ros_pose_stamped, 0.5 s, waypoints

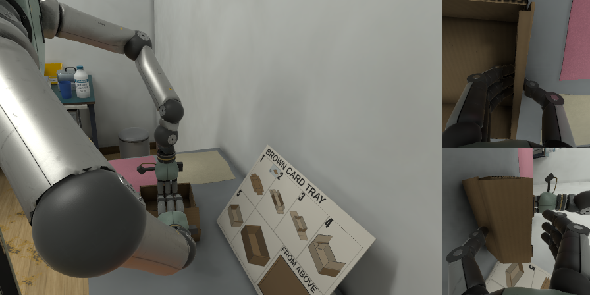R 384 -140 100, 18 89 -41, 8 40 91, 95, tips 0 -59 144, 23 53 147, 0 53 147, -23 54 147. L 433 72 18, 1 -1 -100, 20 98 -1, 6, tips 0 12 143, 23 -12 145, 0 -11 145, -23 -11 145. Base. Camera 202 -793 670, 39 80 -45, 91 -41 8
right_pose: {position: {x: 0.3838, y: -0.1396, z: 0.1002}, orientation: {x: 0.083, y: 0.835, z: 0.540, w: 0.055}}
right_gripper: {position: 0.0952}
right_thumb: {thumb_x: 0.0000, thumb_y: -0.0594, thumb_z: 0.1444}
right_index: {index_x: 0.0230, index_y: 0.0533, index_z: 0.1470}
right_middle: {middle_x: 0.0000, middle_y: 0.0535, middle_z: 0.1469}
right_ring: {ring_x: -0.0230, ring_y: 0.0539, ring_z: 0.1468}
left_pose: {position: {x: 0.4332, y: 0.0722, z: 0.0185}, orientation: {x: 0.102, y: 0.995, z: -0.004, w: 0.004}}
left_gripper: {position: 0.0062}
left_thumb: {thumb_x: 0.0000, thumb_y: 0.0125, thumb_z: 0.1431}
left_index: {index_x: 0.0230, index_y: -0.0117, index_z: 0.1445}
left_middle: {middle_x: 0.0000, middle_y: -0.0114, middle_z: 0.1447}
left_ring: {ring_x: -0.0230, ring_y: -0.0110, ring_z: 0.1448}
base: {forward: 0.0000, left: 0.0000, turn_left: 0.000}

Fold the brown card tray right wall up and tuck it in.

right_pose: {position: {x: 0.3852, y: -0.1362, z: 0.1008}, orientation: {x: 0.083, y: 0.835, z: 0.542, w: 0.055}}
right_gripper: {position: 0.0901}
right_thumb: {thumb_x: 0.0000, thumb_y: -0.0534, thumb_z: 0.1456}
right_index: {index_x: 0.0230, index_y: 0.0537, index_z: 0.1470}
right_middle: {middle_x: 0.0000, middle_y: 0.0539, middle_z: 0.1469}
right_ring: {ring_x: -0.0230, ring_y: 0.0543, ring_z: 0.1468}
left_pose: {position: {x: 0.4332, y: 0.0724, z: 0.0117}, orientation: {x: 0.101, y: 0.995, z: -0.001, w: 0.005}}
left_gripper: {position: 0.0000}
left_thumb: {thumb_x: 0.0000, thumb_y: 0.0085, thumb_z: 0.1414}
left_index: {index_x: 0.0230, index_y: -0.0129, index_z: 0.1457}
left_middle: {middle_x: 0.0000, middle_y: -0.0113, middle_z: 0.1450}
left_ring: {ring_x: -0.0230, ring_y: -0.0104, ring_z: 0.1451}
